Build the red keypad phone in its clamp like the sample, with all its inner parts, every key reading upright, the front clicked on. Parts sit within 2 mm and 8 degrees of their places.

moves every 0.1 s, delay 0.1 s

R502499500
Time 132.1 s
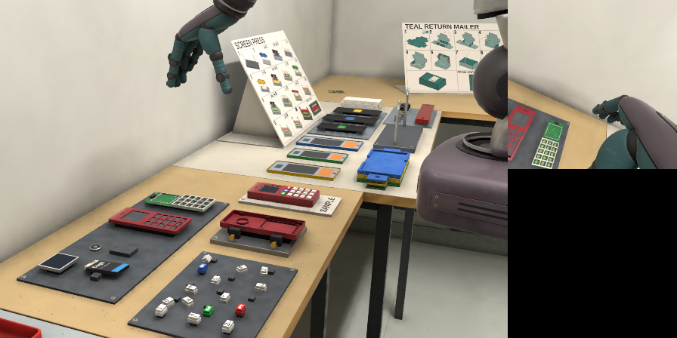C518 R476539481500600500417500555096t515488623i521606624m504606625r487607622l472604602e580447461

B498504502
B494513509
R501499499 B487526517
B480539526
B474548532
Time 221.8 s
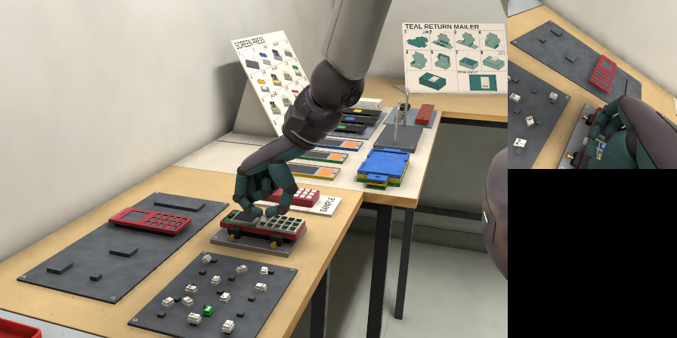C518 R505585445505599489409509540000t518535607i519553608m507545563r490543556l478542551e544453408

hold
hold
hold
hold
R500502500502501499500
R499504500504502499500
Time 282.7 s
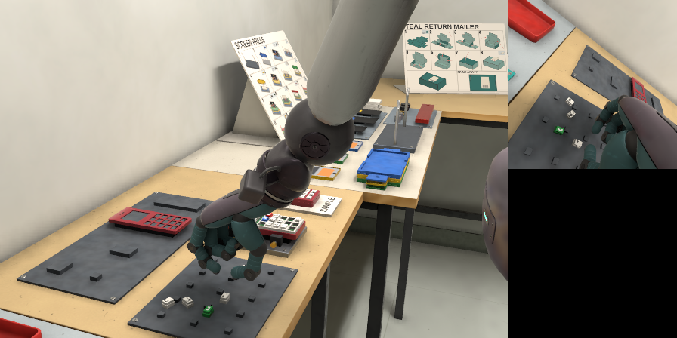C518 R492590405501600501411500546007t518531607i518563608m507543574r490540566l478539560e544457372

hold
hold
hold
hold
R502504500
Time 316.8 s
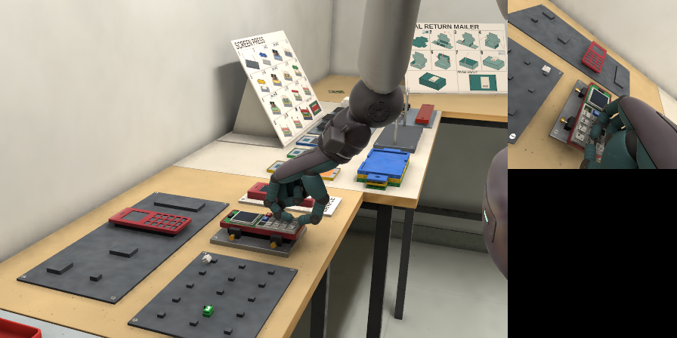C518 R516590449500600498410501543005t517531607i519556606m507545562r490542556l478542551e546453419

R501498500
R501496500i499501501
R500490499500498500500
R499483497500495500500t500501500i499503501m500499505r500499504l500498504
R495481488500487500500m500498507l500499503
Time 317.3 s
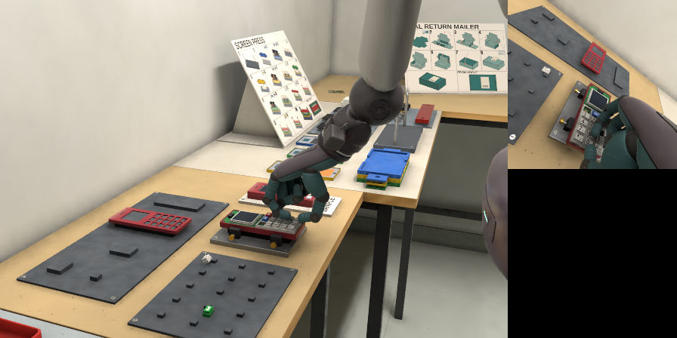C518 R516589449500600498410501543005t517531607i518558607m507545563r490542556l478542551e547453419

R488485477500478500500m500498507r500499507l501498506
R481491465500469500500m500500506l501500503
R474495455501463501500t500501500m500500502r500500504l500500503
R471497449501458501500m500500502r500500502l500500502
R470498445500454501500m499500502r500500502e495504502
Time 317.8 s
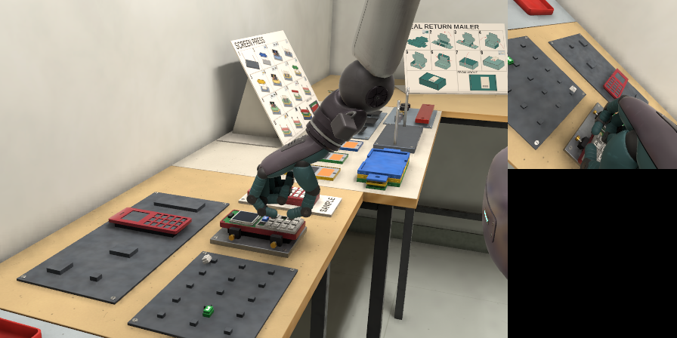C518 R510584438501600499401501511004t517533607i518561608m507543572r490540564l478540557e554448419

R469499443500452501500
R469500443500450501500l501500501
R469500442500450501500m500500501
R469500443500450500500
R470500444500452500500
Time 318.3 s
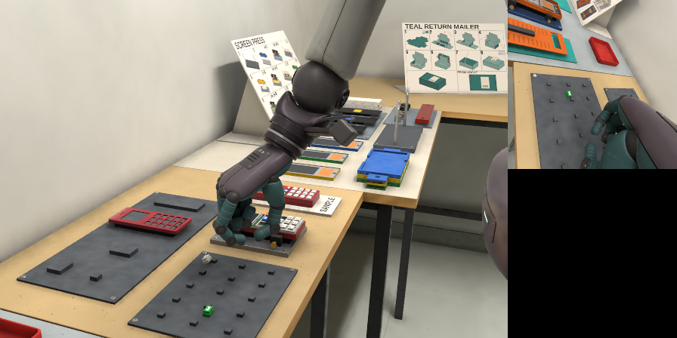C518 R498584416500600500413500450004t517533607i518561608m506543574r490540566l479540559e550451419

R471502446500454500500
R475508453500458500500
R481515462500462500500
R488520475499471500500
R494522486
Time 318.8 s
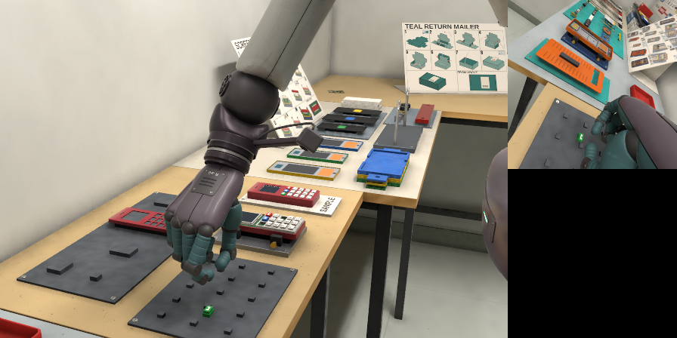C518 R487587398500600500454500411004t517533607i518561608m506543574r490540566l479540559e539457414

R498518494
R500511498500497501500
R500505500500499501500
hold
hold
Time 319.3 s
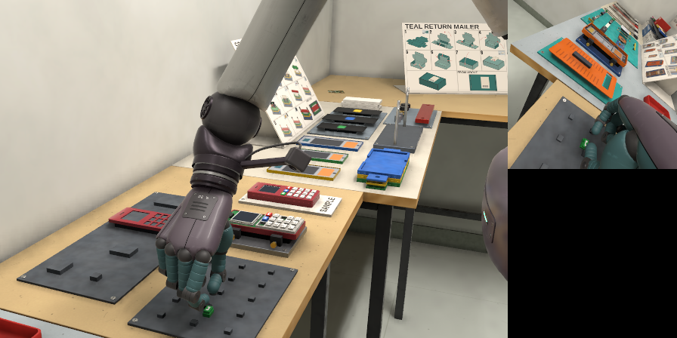C518 R486592395500600500465500406004t517533607i518561608m506543574r490540566l479540559e533463414

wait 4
R501498501
hold
hold
hold
Rt501499500i500501500
R501501501t500496500i499504500
R501503501
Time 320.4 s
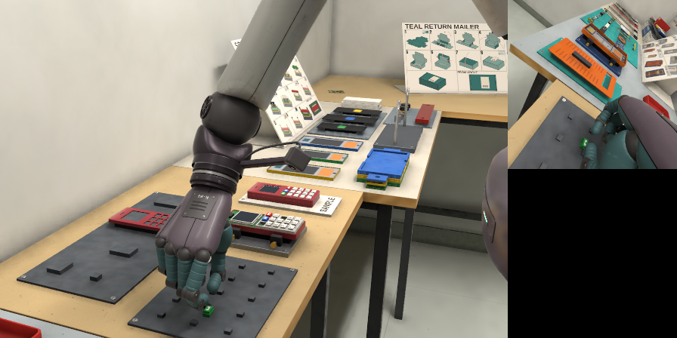C518 R486592395500600500465500406005t518533607i518562608m506543574r490540566l479540559e533463414

R501505500i500502500
R501506500
R501508500
R501508500
R501507501
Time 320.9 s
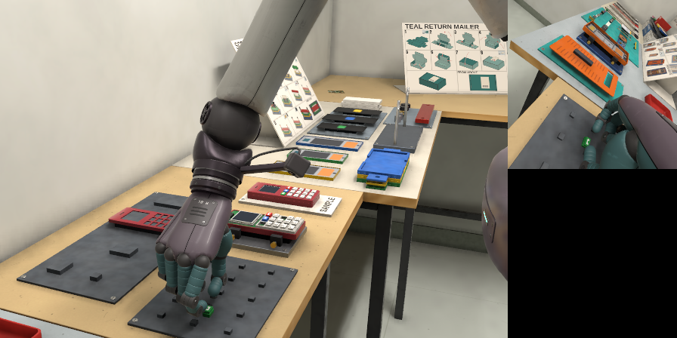C518 R486594395500600500465500406009t517529607i518565608m506543574r490540566l479540559e532464414

R501505501
hold
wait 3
R502500500
hold
R502500499
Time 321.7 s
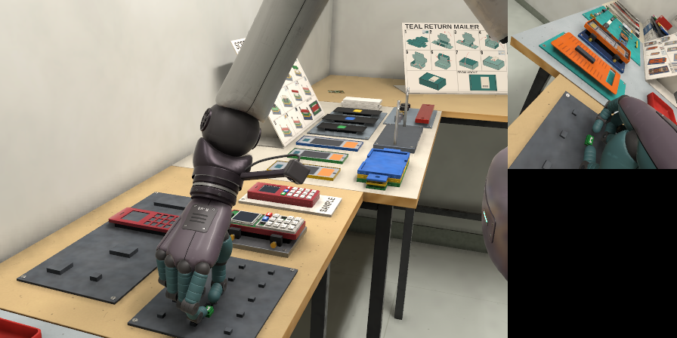C518 R486596396500600500465500406009t517529607i518565608m506543574r490540566l479540559e531466415

R501500500
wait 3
Rt500505500i500495500
hold
Ri500495500
Ri501495500
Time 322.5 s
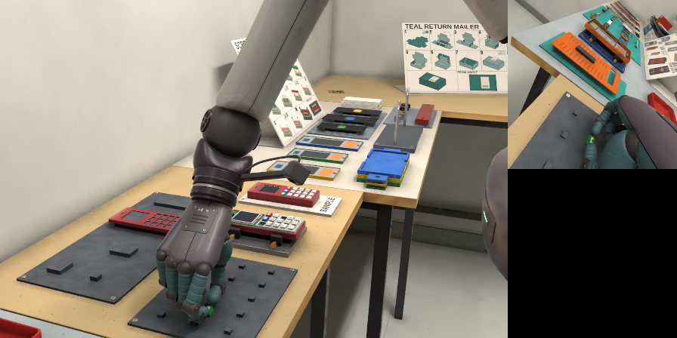C518 R486596395500600500465500406003t517534607i518561608m506543574r490540566l479540559e531466415

Ri501495500
Rt500502500i501494500
Rt500499499i500499499
Rt500502497i500497497m500501499r500500499l500500499
R501499500t501504497i501496497m500500497r500500497l500500497
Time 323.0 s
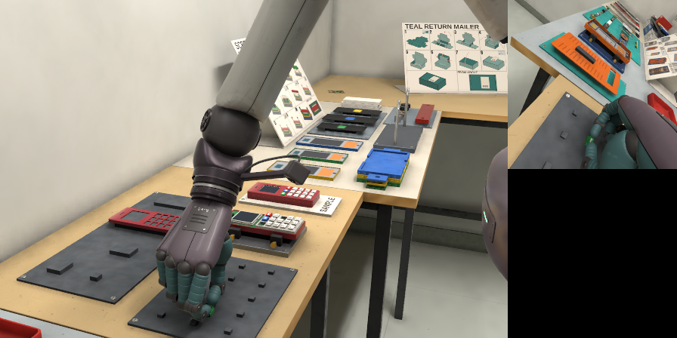C518 R486596395500600500465500406001t517534607i519557609m506543574r490540566l479540559e531466415

R501494500500503500500t501504498m500500497
R502488501500507500500t501504498i501495497m500500497r500500497l501500498
R502483502500514500500m500500497r500500497l501501498
R502481504500521500500t500505498i500494498m500500497l501501498
R503482507500528499500m500500497r500500497l500500498
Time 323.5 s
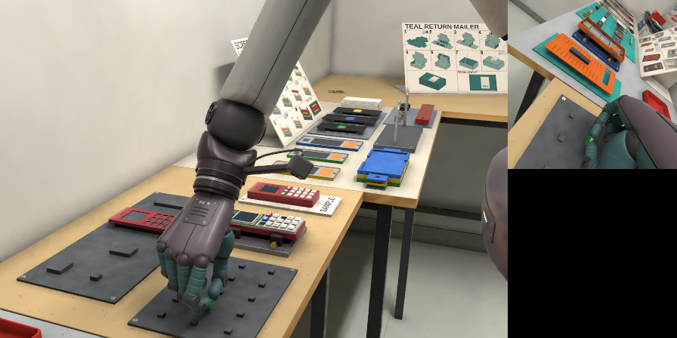C518 R486593396500600500457500410001t518534606i519557608m506543569r490540561l479540555e533464414

R504482511500532499500m500500497l500500498
R506484516500536498500i501495497m500500497r500501497l500500498
R508486520500538498500
R510489525500540498500m500501498r500501498l500501498
R512491528500542498500
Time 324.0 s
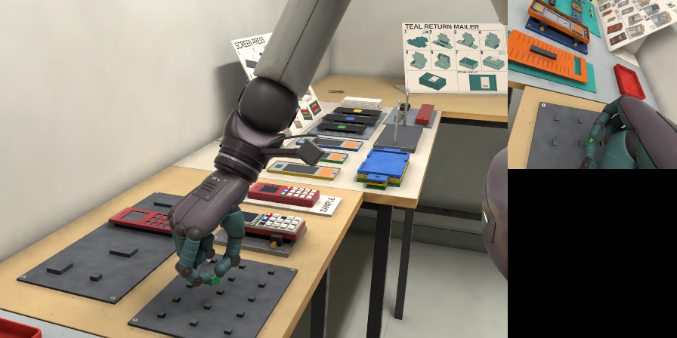C518 R487587400502600499423501437001t517534607i518557609m506544565r490541558l479540552e541456414

R512494530500544498500
R513496531500545498500m500501499r499501499
R513498531499547498500
R513498532499548498500
R513499532499549499500
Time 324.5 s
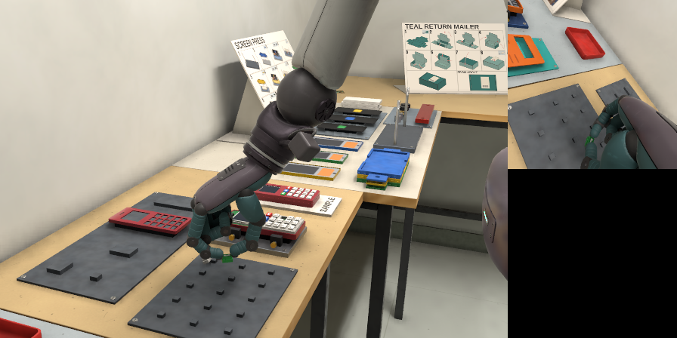C518 R492585411504600497401503489002t517534607i518557609m506545563r490542556l478541551e547451411

R512499533499549499500
R512499532499549499500
R512499532499549499500
R512498532499549500500
R512498532499549500500
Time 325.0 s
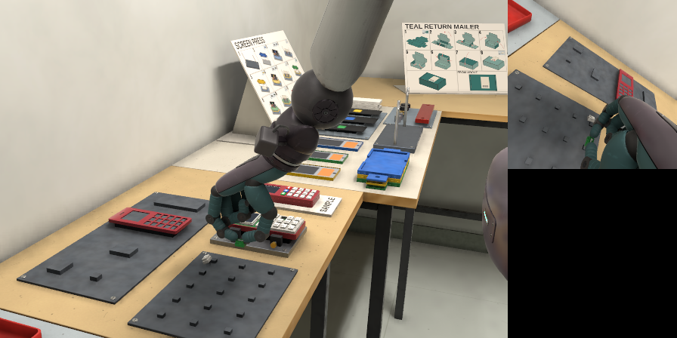C518 R496586423502600492414506551002t517534607i518557609m506545563r490542556l478541551e545451395

R511498532499548500500
R511499531499547500500
R511499531499546501500
R510499529500545501500
R510498528500544501500e483534457
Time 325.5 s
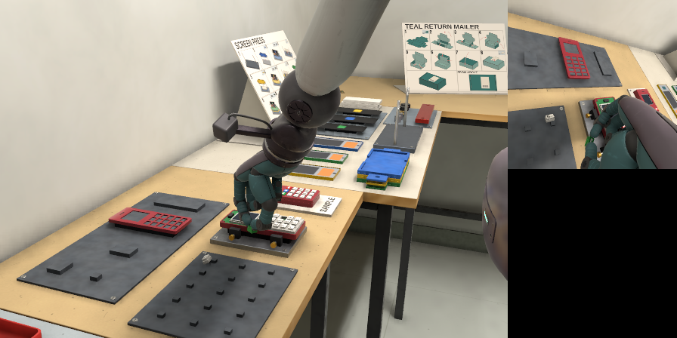C518 R500586435497599490460508591002t517534607i518557609m506545563r490542556l478541551e541458377

R509498526500542501500e483535464
R509498523500539501500e483533473
R508499521500537501500e483533478
R508499518499535501500e484531482
R506500516499531501500e484529489
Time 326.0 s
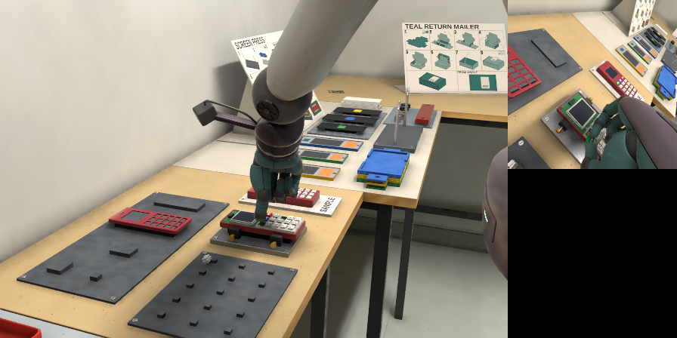C518 R503585444491599492512509599002t517534607i518557609m506545563r490542556l478541551e535470364

R505503512499524500500e486523494
R504505509500517500500
R503505505
hold
hold
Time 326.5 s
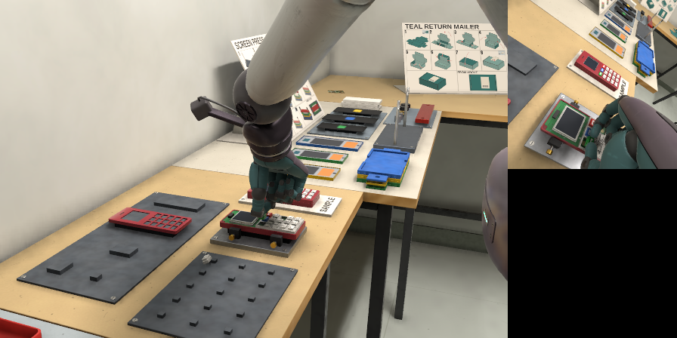C518 R504587448489599495538509592002t517534607i518557609m506545563r490542556l478541551e530478361

R502500501
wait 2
R500502500
R499505500
R499506500
R500506501t501504498i501494496r500501499
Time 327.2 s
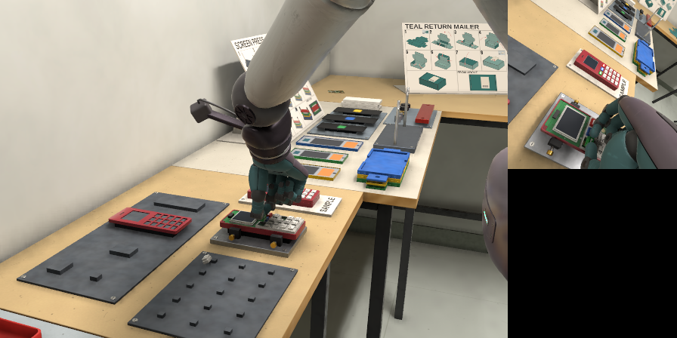C518 R504588448489599495539509592002t517534607i518557609m506545563r490542556l478541551e530479361

R502504501
R503503502501500499500
R501502501503500494500
R499502500506500490500
R498501499506500490500
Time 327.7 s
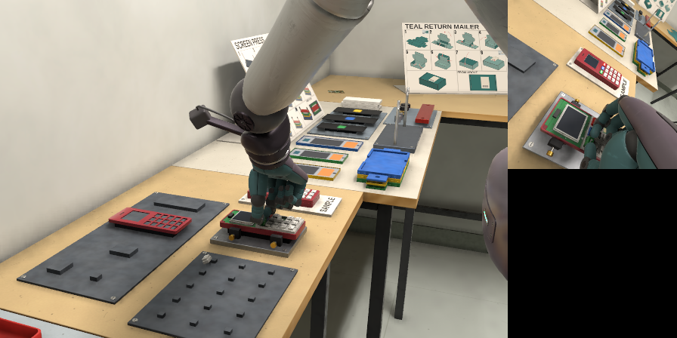C518 R504589449492600496539507592002t518533607i519556608m506545563r490543556l478541551e529481360

hold
hold
hold
hold
hold
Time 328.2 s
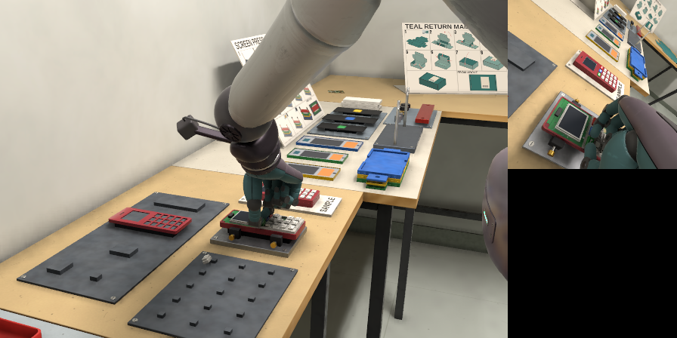C518 R504590449499600501539499592002t518533607i519556608m506545563r490543556l478541551e528488356

Rt500503499i500498499
Rt500499500i500499500
Rt500498500i500502500
Rt500496500i499505500
Rt500498500i499507500m500499502r500499502l500499502
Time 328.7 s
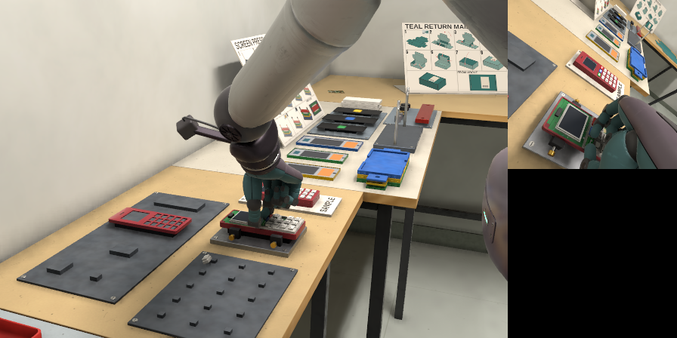C518 R504590449499600501539499592004t517532607i519557608m506545563r490543556l478541551e528488356

Rm500499505r500499504l500499503
Rt500501499m500500506r500497504
Rm500500506r500499506l501499505
R501498500m500500505r500500504
R501496500m500499504r500500504l500500503
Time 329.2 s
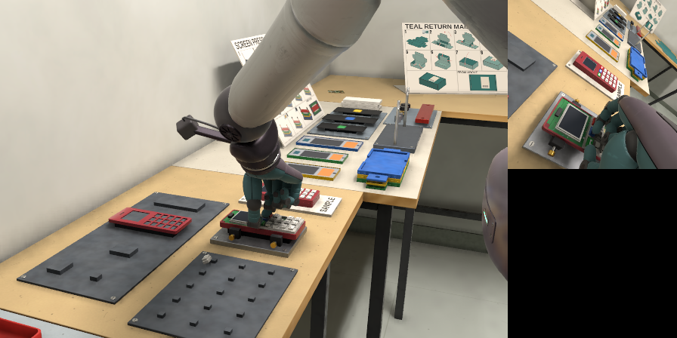C518 R504590449499600501539499592008t517531607i518563608m506544570r490540562l478540556e528488356

R499492499500499500500m500499503r500500502l500500502
R497488497m500500502r500500502
R489488489499497500500
R478491479499495500500r500500501l501500501
R467495468499494500500
